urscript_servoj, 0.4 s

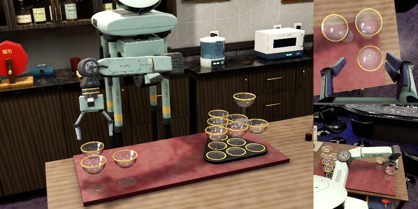R joints -9 110 85 88 84 91 -72, 711 -341 173, 25 -4 -97, -16 -99 0, 101. Torso joints 619. Base. Camera 1957 -476 714, -90 27 -33, 30 95 -5
servoj([-0.1525, 1.9210, 1.4776, 1.5432, 1.4670, 1.5919, -1.2485])
rq_move(40)
set_torso([0.619])
set_base([0.000, 0.000, 0.0000])

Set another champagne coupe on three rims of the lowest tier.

servoj([-0.1161, 1.9153, 1.4914, 1.5212, 1.4779, 1.5827, -1.2596])
